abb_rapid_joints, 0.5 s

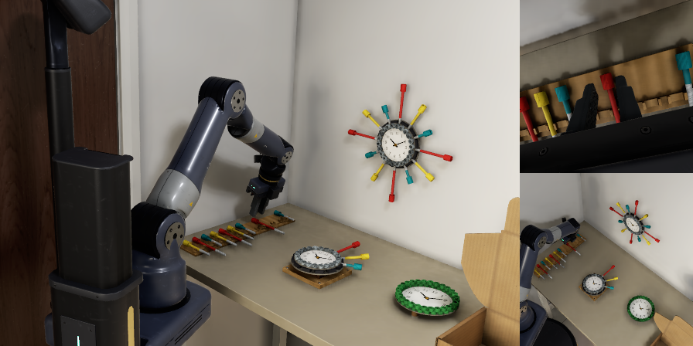R joints 10 47 73 23 58 -90, 603 -24 850, 13 31 -94, 92 -38 0, 24. Torso joints 432. Camera -1163 -767 1607, 88 37 -31, 40 -92 4
MoveAbsJ [10.4,47.3,73.1,23.1,57.6,-90.2], vmax, fine, tool0;
g_MoveTo 24.1;
Set_torso [432.3];

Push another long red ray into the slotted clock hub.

MoveAbsJ [9.3,50.3,73.3,24.0,54.2,-90.7], vmax, fine, tool0;
